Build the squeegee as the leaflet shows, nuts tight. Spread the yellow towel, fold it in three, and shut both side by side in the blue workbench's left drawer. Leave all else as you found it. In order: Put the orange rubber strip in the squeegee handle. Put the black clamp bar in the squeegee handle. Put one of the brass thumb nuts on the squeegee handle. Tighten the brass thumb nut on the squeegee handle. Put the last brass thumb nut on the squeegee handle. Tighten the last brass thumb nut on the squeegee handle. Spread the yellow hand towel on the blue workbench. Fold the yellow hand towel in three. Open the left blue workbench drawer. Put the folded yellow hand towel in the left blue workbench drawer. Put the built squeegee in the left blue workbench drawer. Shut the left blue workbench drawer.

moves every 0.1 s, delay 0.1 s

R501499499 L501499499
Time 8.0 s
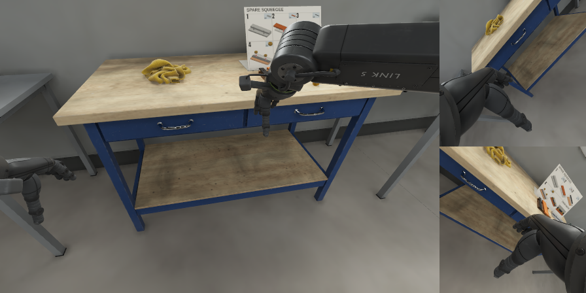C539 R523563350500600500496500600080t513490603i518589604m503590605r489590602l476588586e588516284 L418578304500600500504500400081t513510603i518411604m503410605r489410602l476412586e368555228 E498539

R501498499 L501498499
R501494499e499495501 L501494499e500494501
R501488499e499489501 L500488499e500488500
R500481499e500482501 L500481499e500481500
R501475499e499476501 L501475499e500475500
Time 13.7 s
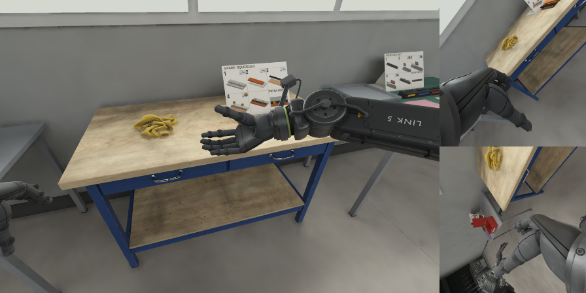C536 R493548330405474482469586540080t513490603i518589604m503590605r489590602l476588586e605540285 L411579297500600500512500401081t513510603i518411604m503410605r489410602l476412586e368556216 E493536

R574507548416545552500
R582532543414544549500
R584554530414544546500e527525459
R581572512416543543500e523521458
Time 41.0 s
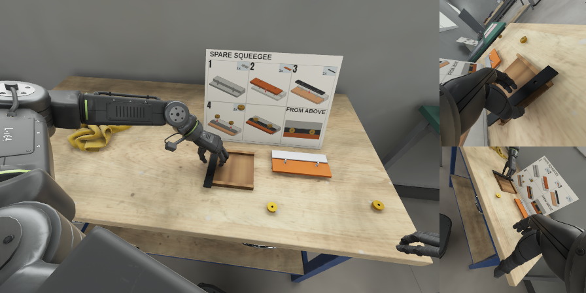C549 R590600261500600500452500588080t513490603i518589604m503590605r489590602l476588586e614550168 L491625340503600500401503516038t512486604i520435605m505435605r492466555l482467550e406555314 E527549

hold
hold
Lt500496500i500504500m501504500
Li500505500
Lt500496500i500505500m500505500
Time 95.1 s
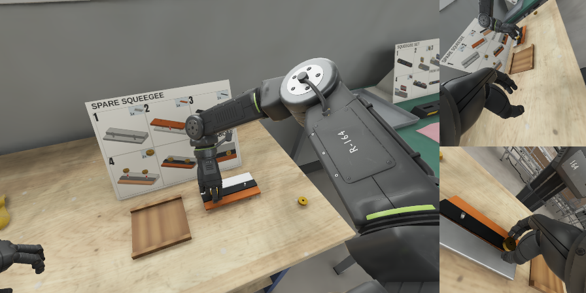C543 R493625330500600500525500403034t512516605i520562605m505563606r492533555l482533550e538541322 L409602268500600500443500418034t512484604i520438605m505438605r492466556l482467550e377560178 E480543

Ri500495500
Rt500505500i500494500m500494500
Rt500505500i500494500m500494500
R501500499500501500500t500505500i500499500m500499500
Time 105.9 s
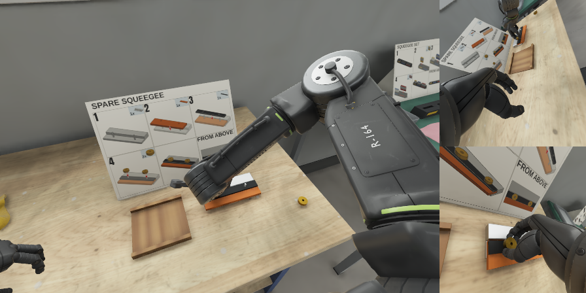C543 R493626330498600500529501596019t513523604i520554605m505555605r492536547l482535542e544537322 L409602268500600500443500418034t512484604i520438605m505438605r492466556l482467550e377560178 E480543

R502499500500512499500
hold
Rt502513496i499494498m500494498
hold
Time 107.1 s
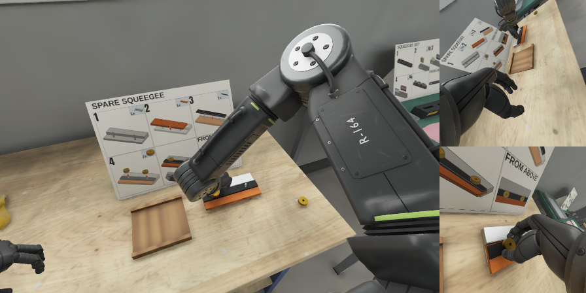C543 R494625330500600500548500588024t513520605i520556606m506557606r492536547l482535542e537528319 L410602268500600500443500418034t512484604i520438605m505438605r492466556l482467550e378560178 E480543

R502493498499437500500i500506500l500499502e578519503
R502495499500435501500t500497500r500498506l501498505e590535499
R502497500501435501500l500499502e588541492
R503498500501435501500r500500503e579541485
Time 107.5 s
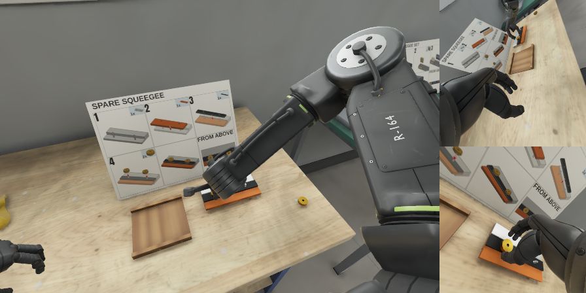C543 R494622330501600498477502597034t513516605i520563606m506562606r492535550l482534545e557531320 L410602268500600500443500418034t512484604i520438605m505438605r492466556l482467550e377560178 E480543

R503499500501436501500r500500502l500500501e561531483
R503499501501440502500i500499500r500500502e539518486
R501499501500445503500e516496492
R500499501500450503500l500500501e494481499
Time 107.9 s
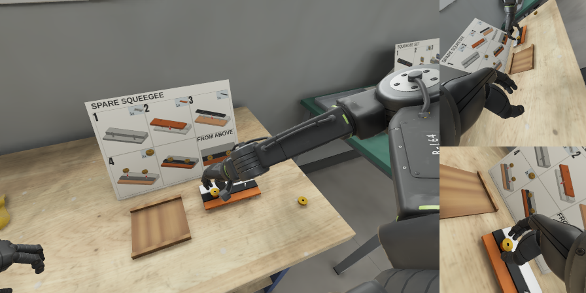C543 R494622329503600499418503557034t513516604i520563606m506562606r492534554l482533547e578541315 L409602268500600500443500418034t512484604i520438605m505438605r492466556l482467550e377560178 E480543

R499500503501457503500r500500501l500500501e492492502
R498501504501462503500l500500501e501515502
R499503503500464502500l501500502e507538502
R501506500500457501500
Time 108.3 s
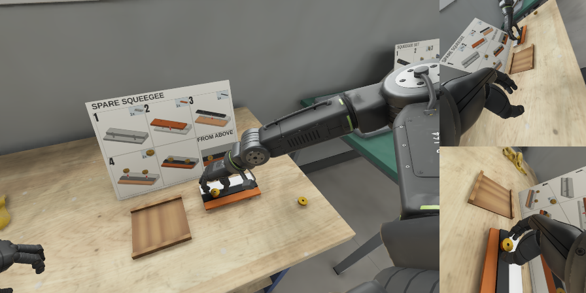C543 R494623330502600500400502509034t513516604i520562606m506562606r492534555l482533548e578540315 L409602268500600500443500418034t512484604i520438605m505438605r492466556l482467550e377559178 E480543

R502508499499448501500
R501507499499454502500
hold
R499501498500487502500
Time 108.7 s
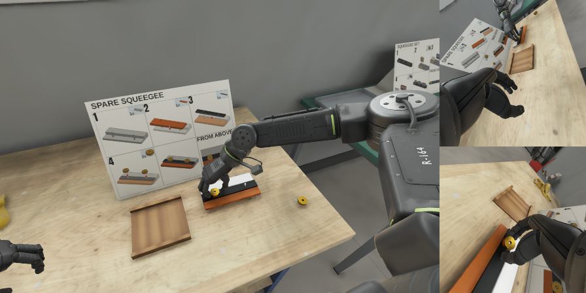C543 R494625330501600500409501459034t513516604i520562606m506562606r492534556l482533550e577553317 L409602268500600500443500418034t512484604i520438605m505438605r492466556l482467550e377560178 E480543

hold
R501499499
hold
hold
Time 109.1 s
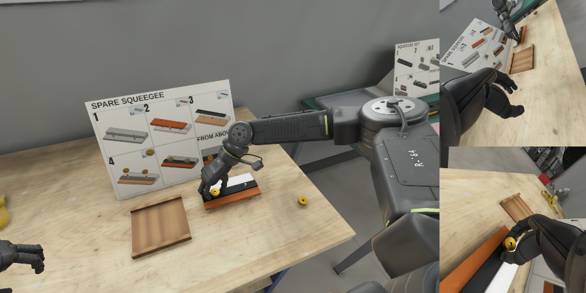C543 R494625330500600500414500449034t513516604i520562606m506562606r492534556l482533550e576555317 L409602268500600500443500418034t512484604i520438605m505438605r492466556l482467550e377560178 E480543

hold
Rt500501500i500498500m500498500
Rt500505500i500494500m500494500
hold
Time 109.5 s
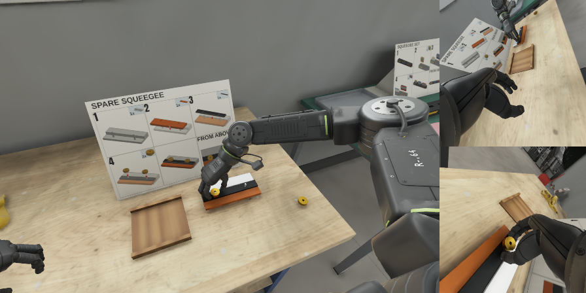C543 R494625330500600500414500449033t513516604i520561606m506562606r492534556l482533550e576555317 L409602268500600500443500418034t512484604i520438605m505438605r492466556l482467550e377559178 E480543

R502500500t500505500i500494500m500494500
Rt500504500i500498500m500494500
Rt499504500i500499499m500499499
Rt499504500
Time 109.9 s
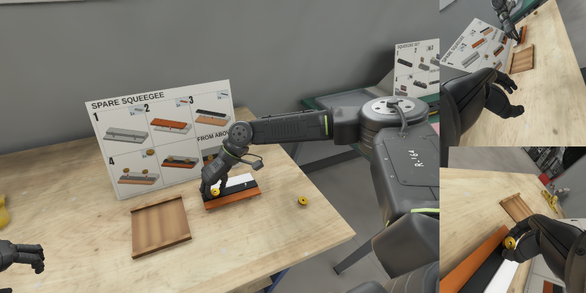C543 R494625330500600500414500449023t513521604i520557606m506557606r492534556l482533550e576555317 L409602268500600500443500418034t512484604i520438605m505438605r492466556l482467550e377560178 E480543

Rt500502499i500496499m500496498
Rt501508498i499492499m499492498r500500499l500500499
R501499499t502513496i499488498m499488497r500500497l500500498
Rt502517495i499489497m499489496
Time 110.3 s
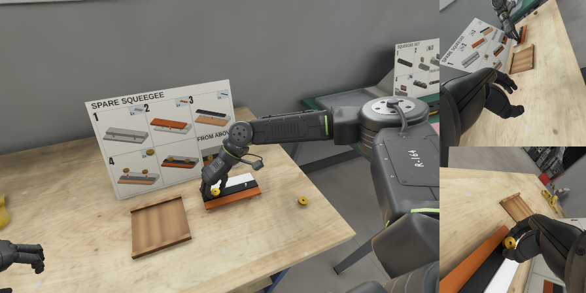C543 R494626330500600500414500449021t513522604i520557605m506556605r492534555l482533550e576555317 L409602268500600500443500418034t512484604i520438605m505438605r492466556l482467550e377560178 E480543

Ri499489497l500500498
Ri498490497m500492497r500500498l501500498
Rt501513497i499492498m500494498r500500498
Rt502515496r500500498l500500498
R501499499500505500500t502517495i499490497m500492497r500500498l500500498
R502499498500511500500t501513496i498492498m500494498r500500498
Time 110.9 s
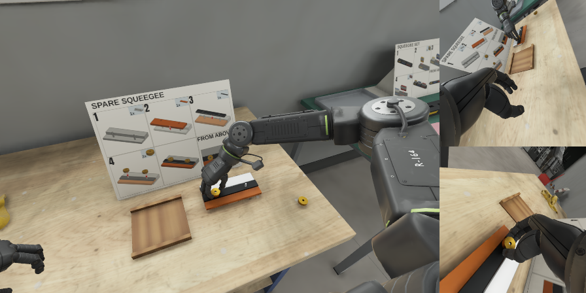C543 R494625330500600500414500449019t513523604i521556606m505554605r492534551l483533546e576555317 L409602268500600500443500418034t512484604i520438605m505438605r492466556l482467550e377560178 E480543

R502499498500523501500t501512497r500500498l500500498
R502499498500534500500r500501498e514484493
R502499499500539500500t503515496i499491497m500492497l500501499
R502499499500538501500t504517495i499490497l500501499e508481495
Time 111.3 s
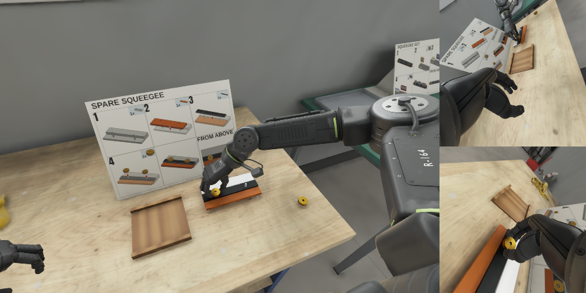C543 R494626330500600500405500468019t511523604i520555606m505554606r492534549l482533544e579553316 L409602268500600500443500418034t512484604i520438605m505438605r492466556l482467550e377560178 E480543

R501499499500534501500m500491497r499501499e509492495
R500499499500531501500t504517494m500491496l500501499
R500499499500530501500i498490497
R501499499500530501500r500501499
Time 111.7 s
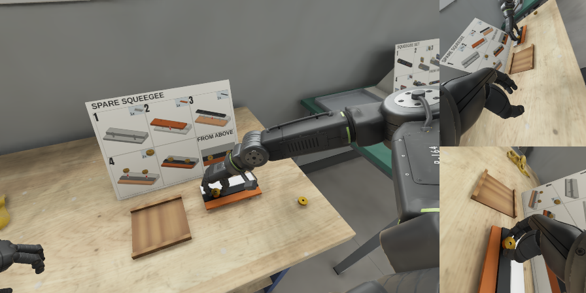C543 R494626330500600500401500512019t512523604i520555605m505554605r491535548l482535543e582549314 L409602268500600500443500418034t512484604i520438605m505438605r492466556l482467550e377559178 E480543

R500498499500534501500
R500498499500539501500
R500498499501547501500
R500498499501555501500
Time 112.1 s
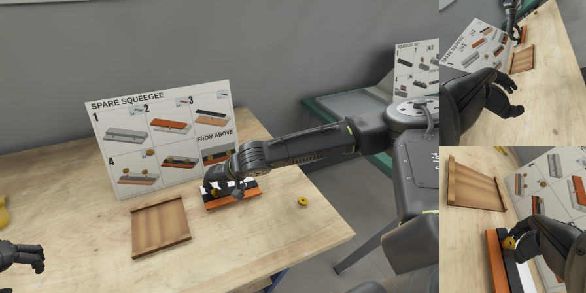C543 R494626330500600499410501543019t513523604i520555605m505554605r492536547l482535543e584553313 L409602268500600500443500418034t512484604i520438605m505438605r492466556l482467550e377559178 E480543

R500499499501562501500e473520513
R499499499501566501500e455505521
R499499499501553500500e455496520
R499499499501533500500
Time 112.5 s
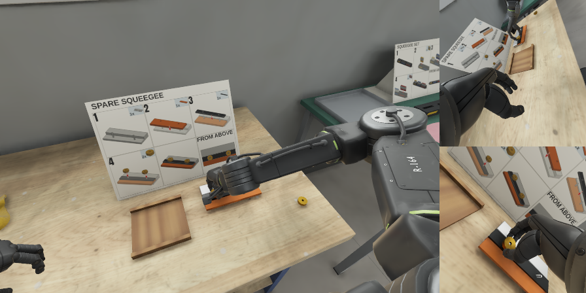C543 R494626330499600499463501593019t512522604i520555605m505553605r492536547l482535542e578559316 L409602268500600500443500418034t512484604i520438605m505438605r492466556l482467550e377559178 E480543

Rt504518495m500493498
R501499499501505499500
hold
Rt504515496i499492498m499494498
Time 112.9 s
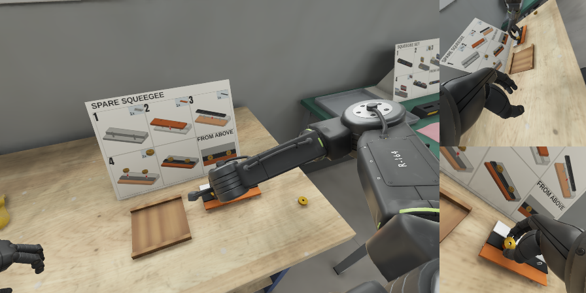C543 R494626330500600500482500598019t513523604i520555605m506554606r492536547l482535542e570558319 L409602268500600500443500418034t512484604i520438605m505438605r492466556l482467550e377559178 E480543

Rt503513497m499495498
Rt502509498i499495499m500497499
R501499499500499500500t500502500i500499500m501499500e500494501
R501499499500495500500t500499500i500501500m501501500e500488501
